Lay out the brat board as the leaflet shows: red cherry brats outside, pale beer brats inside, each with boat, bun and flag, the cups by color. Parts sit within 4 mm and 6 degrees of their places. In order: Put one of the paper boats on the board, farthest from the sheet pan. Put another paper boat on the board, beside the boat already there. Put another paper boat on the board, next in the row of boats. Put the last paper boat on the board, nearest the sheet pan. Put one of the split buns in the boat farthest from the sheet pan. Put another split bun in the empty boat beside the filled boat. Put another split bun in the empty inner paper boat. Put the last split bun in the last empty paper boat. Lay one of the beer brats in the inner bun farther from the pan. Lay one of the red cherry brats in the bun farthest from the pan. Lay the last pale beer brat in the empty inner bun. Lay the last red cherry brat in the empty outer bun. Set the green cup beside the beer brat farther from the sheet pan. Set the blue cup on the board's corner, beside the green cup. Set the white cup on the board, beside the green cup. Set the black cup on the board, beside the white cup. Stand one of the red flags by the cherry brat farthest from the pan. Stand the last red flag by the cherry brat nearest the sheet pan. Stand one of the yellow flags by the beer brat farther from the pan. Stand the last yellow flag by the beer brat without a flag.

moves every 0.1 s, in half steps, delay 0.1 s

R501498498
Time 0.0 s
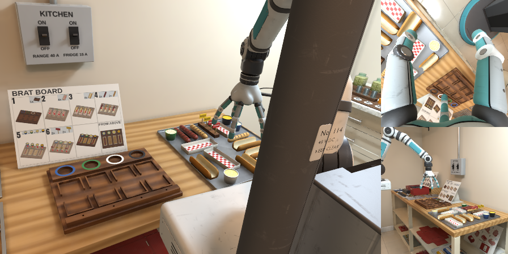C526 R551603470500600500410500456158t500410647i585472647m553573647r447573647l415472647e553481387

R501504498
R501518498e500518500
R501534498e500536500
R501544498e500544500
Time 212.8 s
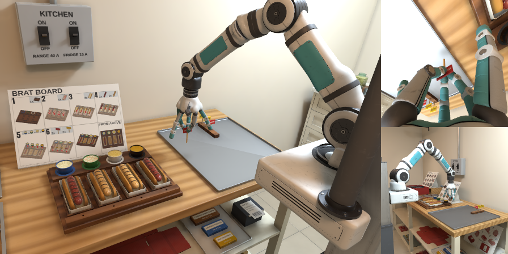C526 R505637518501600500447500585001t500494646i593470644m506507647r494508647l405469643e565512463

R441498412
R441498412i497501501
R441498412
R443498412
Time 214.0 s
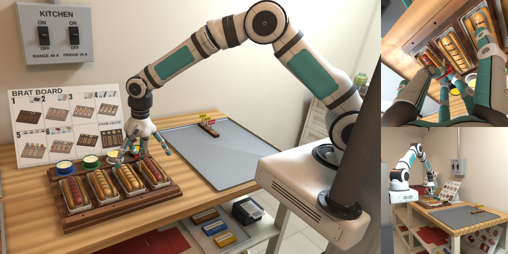C526 R466637462501600500447500585001t500494645i590471645m506508647r494508647l405469643e548518440

R443498412
R443498412m490488491r511487490
R441498412
R440498410
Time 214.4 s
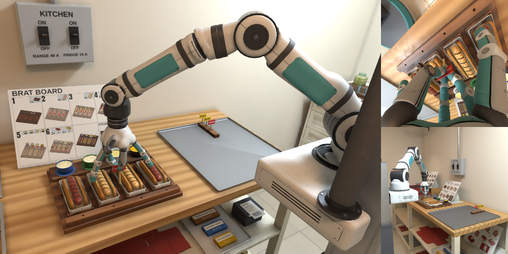C526 R452637443501600500448501585001t500494645i590471645m506508647r494508647l405469643e541525432

R442500410
R446508417
R451520426
R464528443
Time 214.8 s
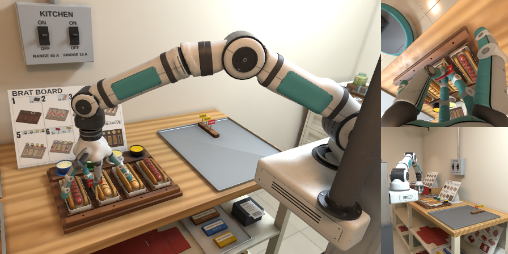C526 R439638424501600500448501585001t500495645i590471645m506508648r494508648l405469643e533537423

R481530470
R495520489
R501508498
R504500499
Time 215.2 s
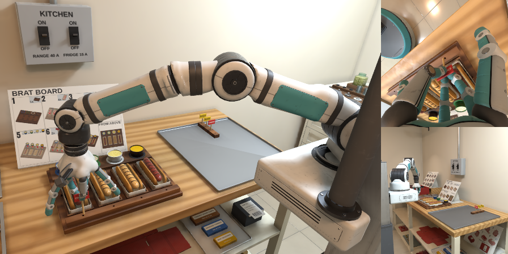C526 R433644416501600500448501585001t500495645i590471645m506508648r494508648l405469643e529548420

R504498499501500502500
hold
hold
R504498499502500501500
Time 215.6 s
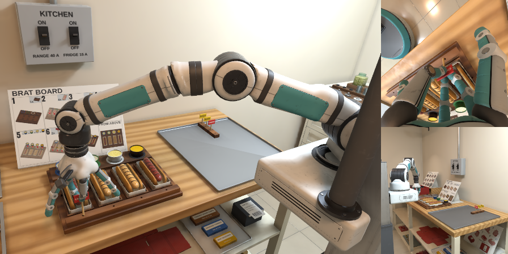C526 R433644415500600500448500585001t500495645i590471645m506508648r494508648l405469643e529547420

R504500499505500505500t500515490r511487490
R504500499508500508500
R502500499510500508500
R501502498510500506500
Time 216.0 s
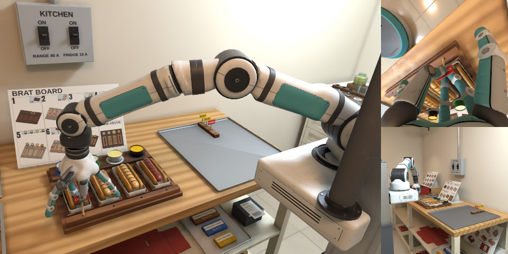C526 R433645416497600503448496585001t500495645i590471645m506508648r494508648l405469643e530545419

R503506497
R504506499
R504508501
R504508501
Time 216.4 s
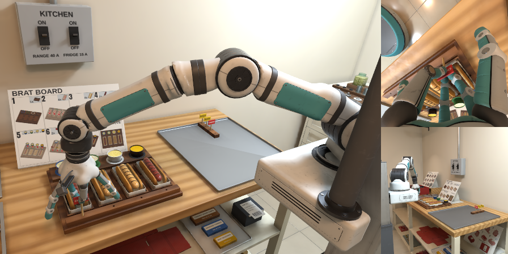C526 R433646415495600508448491585001t500495645i590471645m506508648r494509648l405469643e531545417

R504512501
R504516499
R504498499500500500500m490488491
Rr509487491
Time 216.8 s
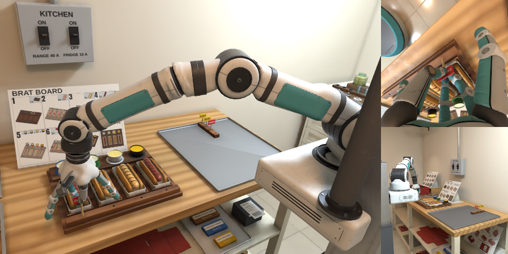C526 R432647415494600508448490585001t500496644i590471645m506509648r495509648l405469643e530545417

Rm489486489r511485489
hold
hold
hold
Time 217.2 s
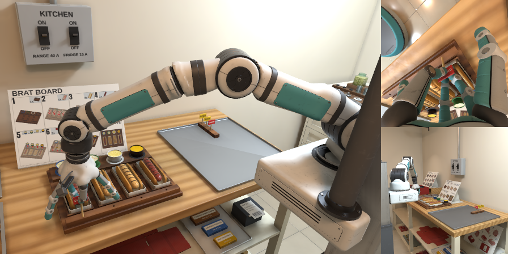C526 R432647415494600508448490585001t500497644i590471645m506509648r495509648l405469643e531545417

R504496501502500501500
R506494498507502504500
R505492496510502508500
R507492496512502507500
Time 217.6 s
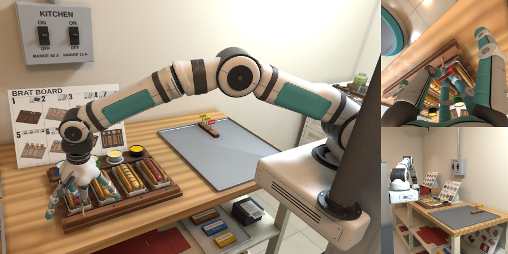C526 R433647416493599510448488585001t500497644i590471645m506509648r495509648l405469643e531543416

R507496496510500506500
R505502496505500505500t500512492m489486490
R502504499
R502506499
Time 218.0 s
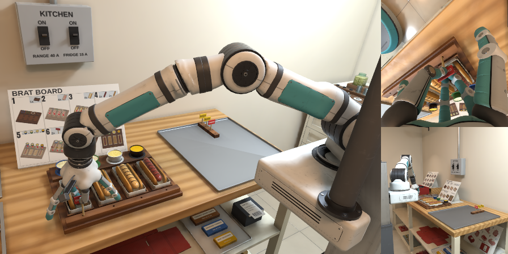C526 R433647415489598517450479584001t500496644i590471645m506509648r495509648l405469643e532541414

R504508499m488485489r512485488
R504508501
R504508501
R502508499
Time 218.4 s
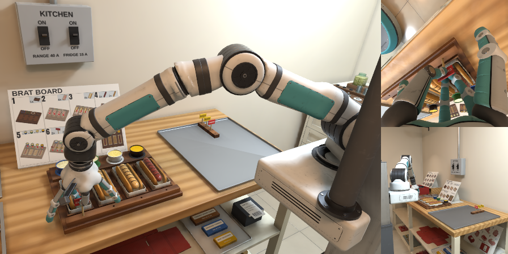C526 R433648415489598517450479584001t500496644i590471645m506509648r495509648l405469643e532541414

R502508499
R504506499
R504504499t500507496m493491494r507491494
R504502499t500501499m499498499r501498499
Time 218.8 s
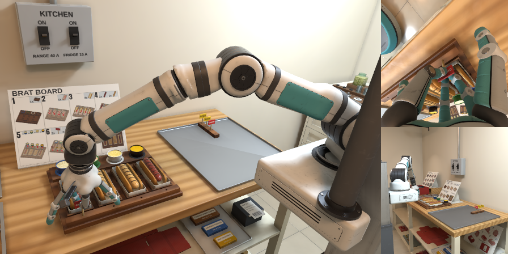C526 R433651415489598517450479584001t500496644i590471645m506509648r495509648l405469643e531543414

Rt500499500m500501500r500501500
hold
Rm500500499r500500499
Rt500499499m500500499r500500499
Rt500496499m502503499r498503499
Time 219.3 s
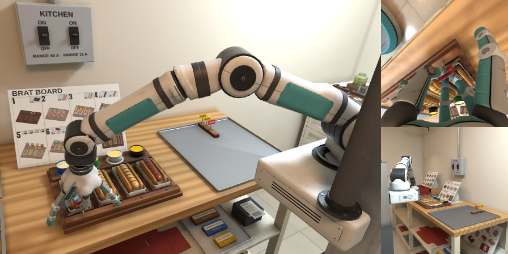C526 R433651415489598517450479584005t500495645i590471645m507511649r493511649l405469643e531543414

Rt500490501i510497495m503504499r497503499l492497495
Rt500490502i516495491m502503499r498502499l490497493
Rt500494502i515495490m501501499
Ri512496491r499500499l490497492
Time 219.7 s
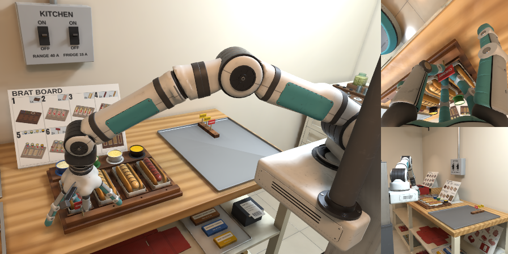C526 R433651415489598517450479584015t500486645i598468641m509514647r491514647l399467639e531543414

Ri509497493l489496491
Ri507498495m500499500r500499500
Rl496499496
Rl498499498
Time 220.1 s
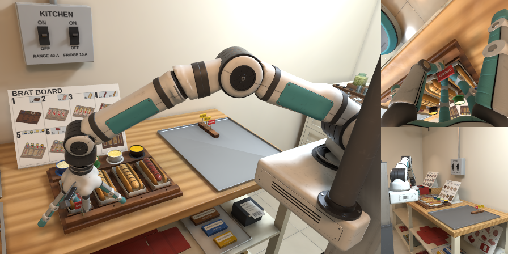C526 R433651415489598517450479584017t500484646i612464630m509513647r490513647l390464632e531543414

Ri501499499
Ri502499498
R504496501
hold
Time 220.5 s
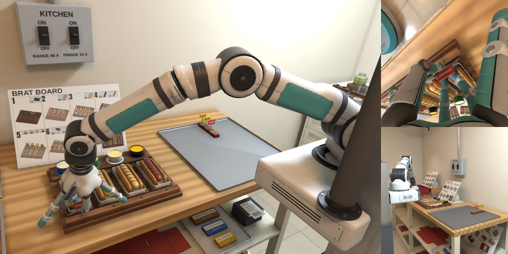C526 R433651415489598517450479584016t500484646i612463630m509513647r491513647l387463629e531543414

hold
hold
R502484501
R505466503t500499501m501501500r499501500
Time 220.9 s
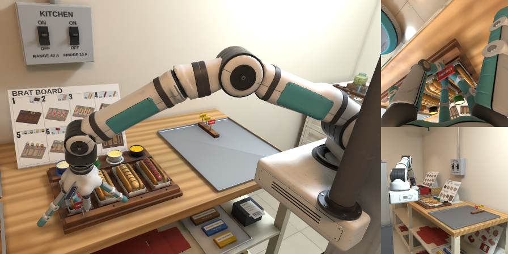C526 R434651415489598517450480584016t500484646i613463629m509513647r491513647l387463629e532543414

R515450517
R526446534499500498500t500499500
R541456561498500499500
R553474581498500499500
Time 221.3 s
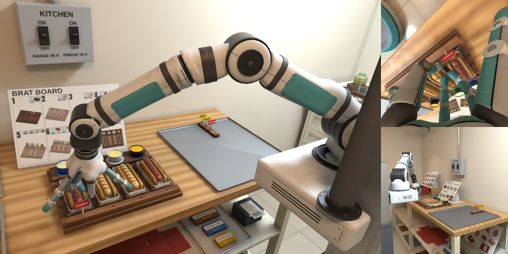C526 R437641421489598517450480584018t500483647i613463629m510514647r490514647l387463629e535535416

R560488591497500497500
R561496593
R561498593498500499500
R560498591498500499500
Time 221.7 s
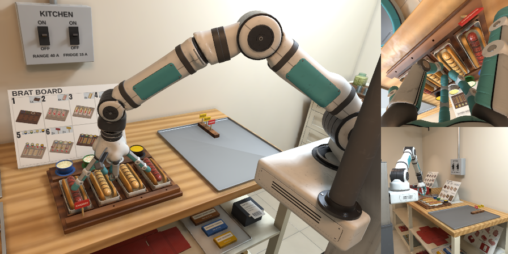C526 R450639441490598515449482584018t500483646i613463629m510514647r490514647l387463629e542523426

R560498591497500497500
R560498591
R561498593499500498500
R560498591497500497500
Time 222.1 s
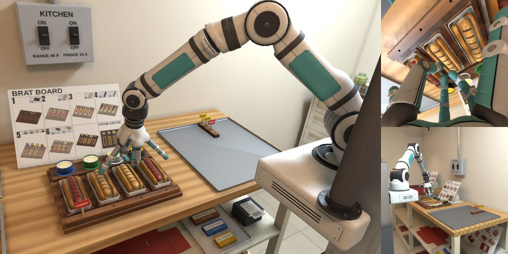C526 R464639464492599512449485585018t500483646i613463629m510514647r490514647l387463629e549516438

R560498591
R561496593499500498500
R562498591498500499500
R562498591498500499500
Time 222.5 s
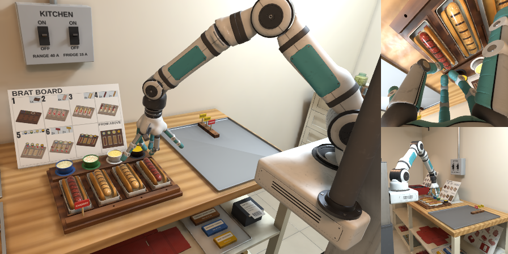C526 R476639482493599510448488585018t500483646i613463629m510514647r490514647l387463629e554513445

R560498591499500498500
R560498591499500496500
R561498593497500497500
R561498593498500499500
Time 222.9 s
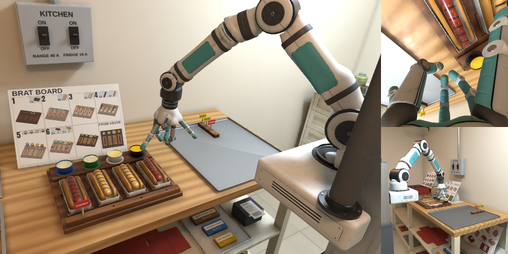C526 R488639502495600508448490585018t500483646i613463629m510514647r490514647l387463629e559512455

R560498591498500499500
R560498591
R560498591499500498500
R560498591499498496500
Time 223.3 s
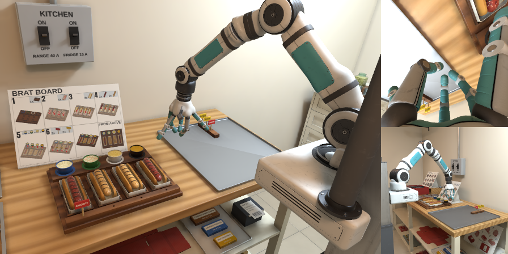C526 R501639523495600506448492585018t500483646i613463629m510514647r490514647l387463629e565514465

R560498591497498497500
R561498593498500499500
R561500593
R560498591499500498500
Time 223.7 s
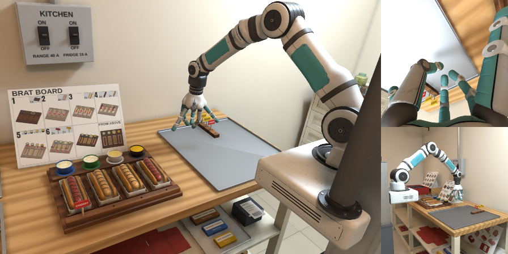C526 R514639544497600504447495585018t500483646i613463629m510514647r490514647l387463629e569518475

R560498591497500497500
R560498591
R560500591499500498500
R560500590499500498500
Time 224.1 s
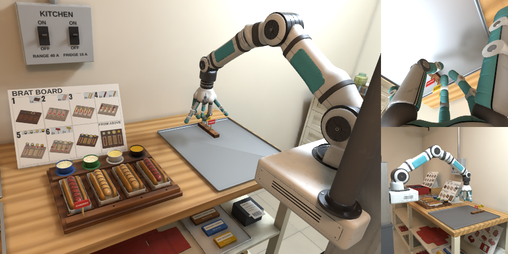C526 R527639564499600502447498585018t500483646i613463629m510514647r490514647l387463629e574526485

R558504586498500499500
R552508577
R537514554
R520516530
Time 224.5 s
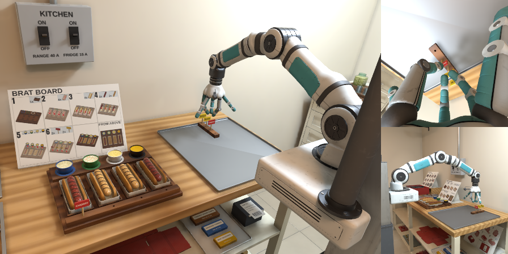C526 R539641582500600500447500585018t500483646i613463629m510514647r490514647l387463629e579538496

R509510510
R502502501
hold
hold
hold
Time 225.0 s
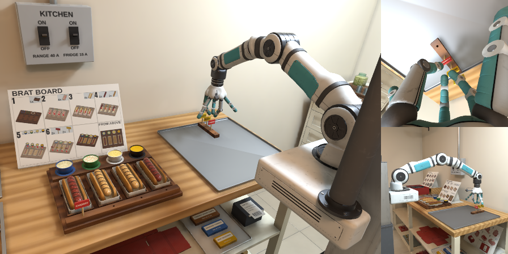C526 R540643585500600500447500585018t500483646i613463629m510514647r490514647l387463629e580542498

hold
R501498498
hold
R501498498
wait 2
R501512498499500498500
R501526496
R501534496
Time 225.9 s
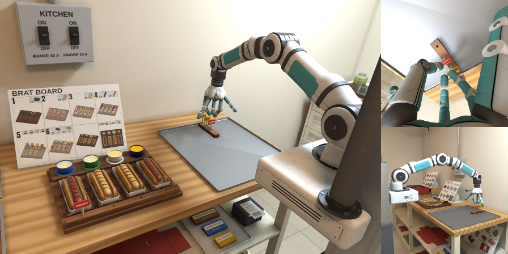C526 R540644584500600500447500585018t500483646i613463629m510514647r490514647l387463629e579543498

R502534499500502500500
R502530499
R501522498
R503512497
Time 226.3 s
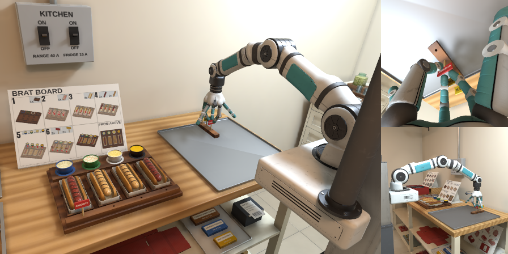C526 R540652584501600500447501585018t500483646i613463629m510514647r490514647l387463629e579547500

hold
hold
Rt500501500m498498500r502498500
Rt500505500m497496500r503495500
Rm496495499
